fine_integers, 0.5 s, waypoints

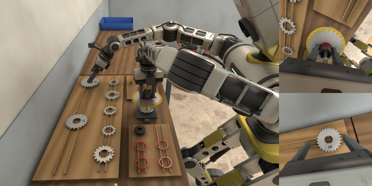R 707 -278 68, 60 7 -80, 9 -100 -2, 110. L 415 -67 96, 1 0 -100, -97 -26 -1, 41. Base. Camera 428 584 554, 2 -82 -57, -100 -4 1
70688,-27752,6828,-29335,-1289,-9788,10957,41469,-6698,9601,-24841,19137,-129,4078,0,0,0

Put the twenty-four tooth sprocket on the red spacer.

72531,-28435,3274,-29530,-1210,-9940,10957,41453,-6695,11343,-24840,19138,-136,5478,-1,5,-1
